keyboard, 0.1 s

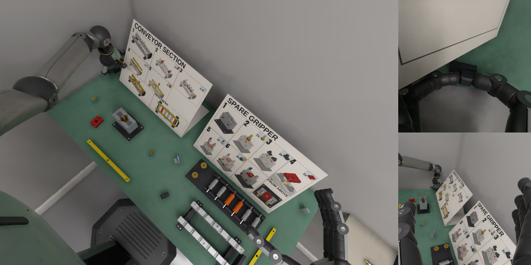R 207 392 -1, -41 7 91, 86 -29 41, 126, tips 0 -75 145, 23 74 147, 0 74 147, -23 74 147. L -318 875 665, -3 99 12, -61 8 -79, 11, tips 0 17 130, 23 -100 131, 0 -12 131, -23 -103 129. Base. Camera 888, 10 92 37, 99 -11 0

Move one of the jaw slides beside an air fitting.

L> x11 thumb 0 -2 -1 index 0 3 3 middle 0 4 -2 ring 0 2 2
